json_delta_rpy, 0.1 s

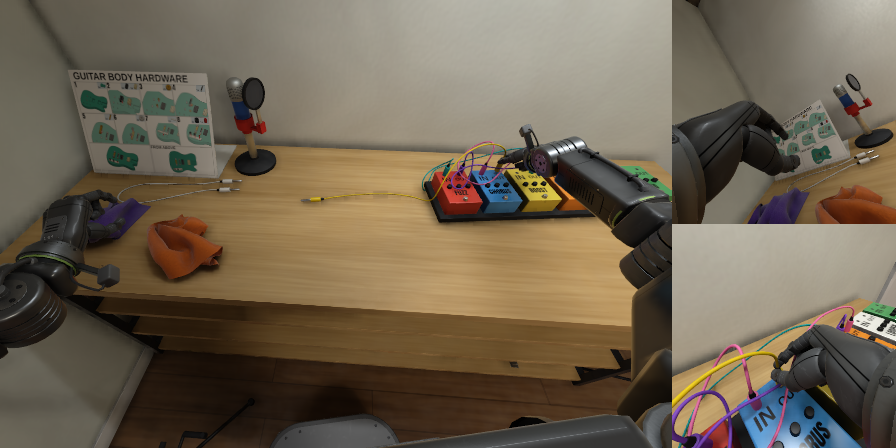R 688 -542 115, 59 31 -74, 46 -89 0, 0, tips 15 33 104, 18 46 106, 5 37 58, -8 34 53, -18 33 47. L 497 348 215, 78 -6 -63, -63 -16 -76, 15, tips 13 -20 105, 13 -59 105, 6 -37 62, -8 -34 55, -18 -33 50. Base. Head -6 49. Camera 127 -7 556, 65 -7 -75, -11 -99 0

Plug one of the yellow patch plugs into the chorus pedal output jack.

{"right": {"position": {"x": 0.4, "y": -0.6, "z": -1.4}, "grip": 0.01, "middle": {"middle_x": -0.2, "middle_y": 0.0, "middle_z": -1.5}, "little": {"little_x": -0.5, "little_y": -0.8, "little_z": -1.0}}, "left": {"position": {"x": -0.2, "y": 0.3, "z": 0.0}}}
